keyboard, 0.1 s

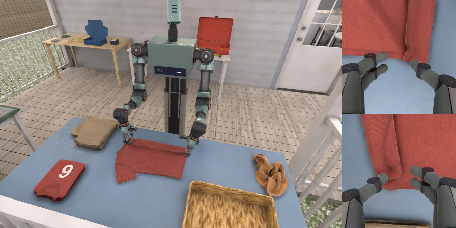R -273 901 920, 11 99 8, -22 10 -97, 38, tips 0 -28 145, 12 27 146, -12 27 146. L 112 902 823, -22 96 16, 22 -11 97, 37, tips 0 28 145, 12 -26 146, -12 -27 146. Base. Camera 1761, 1 59 81, 100 -1 0

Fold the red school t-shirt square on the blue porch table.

R> a1 r7 s3 k1 j1 L> r7 s3 k1 l1
